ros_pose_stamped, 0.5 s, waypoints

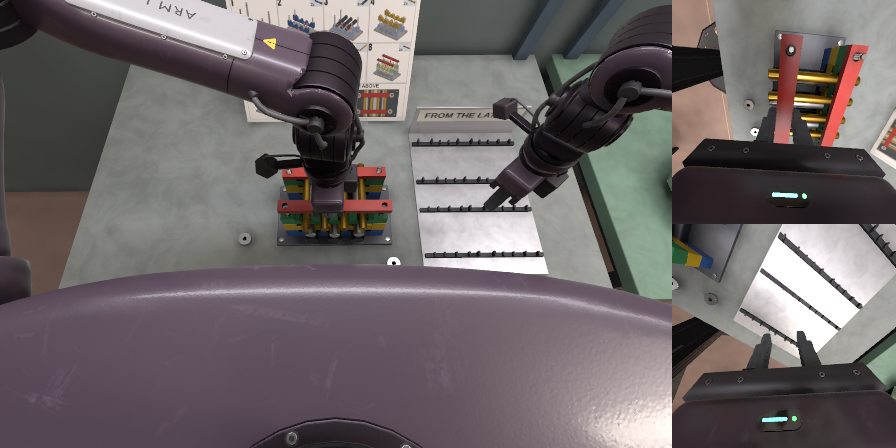R 367 -298 168, 0 0 -100, 65 -76 0, 36. L 359 9 151, 0 1 -100, 100 1 0, 21. Base. Head 0 68. Camera 112 -5 670, 37 0 -93, 0 -100 0
right_pose: {position: {x: 0.3667, y: -0.2980, z: 0.1683}, orientation: {x: -0.939, y: -0.344, z: -0.001, w: 0.001}}
right_gripper: {position: 0.0362}
left_pose: {position: {x: 0.3590, y: 0.0092, z: 0.1515}, orientation: {x: -0.705, y: -0.709, z: -0.003, w: 0.001}}
left_gripper: {position: 0.0213}
base: {forward: 0.0000, left: 0.0000, turn_left: 0.000}
head: {pan: -0.001, tilt: 1.185}

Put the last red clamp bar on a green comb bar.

right_pose: {position: {x: 0.3671, y: -0.2964, z: 0.1687}, orientation: {x: -0.939, y: -0.344, z: -0.002, w: -0.001}}
left_pose: {position: {x: 0.3601, y: 0.0113, z: 0.1504}, orientation: {x: -0.705, y: -0.709, z: -0.001, w: 0.000}}
left_gripper: {position: 0.0003}
base: {forward: 0.0002, left: 0.0000, turn_left: 0.000}
